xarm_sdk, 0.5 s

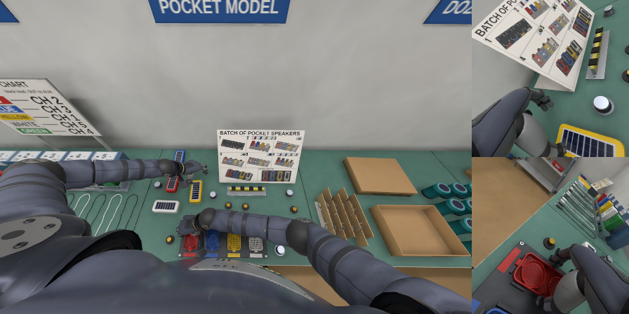R 213 236 23, 0 0 -100, -20 98 0, 53, tips 15 11 125, 24 79 126, 6 79 125, -10 43 56, -22 41 51. L 461 279 82, 0 0 -100, -83 56 0, 67, tips 15 -6 124, 24 -88 125, 6 -88 125, -10 -40 66, -21 -40 59. Base. Camera 121 14 801, 57 11 -81, 20 -98 0
right.set_servo_cartesian([212.7, 235.8, 22.8, 179.9, 0.0, -168.3])
right.set_gripper_position(468)
right.move_thumb(14.9, 11.3, 124.6)
right.move_index(24.0, 79.2, 125.8)
right.move_middle(5.8, 79.0, 125.4)
right.move_ring(-10.3, 43.2, 55.6)
right.move_little(-21.8, 41.4, 50.7)
left.set_servo_cartesian([461.5, 278.8, 82.2, -180.0, -0.2, -124.3])
left.set_gripper_position(594)
left.move_thumb(14.8, -5.6, 124.3)
left.move_index(23.6, -87.7, 125.5)
left.move_middle(6.4, -87.6, 125.3)
left.move_ring(-9.9, -40.1, 65.8)
left.move_little(-21.2, -39.5, 59.4)
base.move(0.0, 0.0, 0.0)

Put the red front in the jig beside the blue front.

right.set_servo_cartesian([214.6, 231.5, 49.4, 180.0, 0.0, -168.2])
right.set_gripper_position(601)
right.move_thumb(15.0, 2.6, 124.6)
right.move_index(24.0, 88.8, 125.9)
right.move_middle(5.9, 88.7, 125.6)
right.move_ring(-10.3, 42.2, 57.6)
right.move_little(-21.8, 40.4, 51.7)
left.set_servo_cartesian([461.5, 278.7, 82.2, -180.0, -0.2, -124.3])
left.set_gripper_position(459)
left.move_thumb(14.8, -12.6, 124.2)
left.move_index(23.6, -80.8, 125.5)
left.move_middle(6.4, -79.9, 125.3)
left.move_ring(-10.0, -40.0, 65.8)
left.move_little(-20.9, -39.6, 59.4)
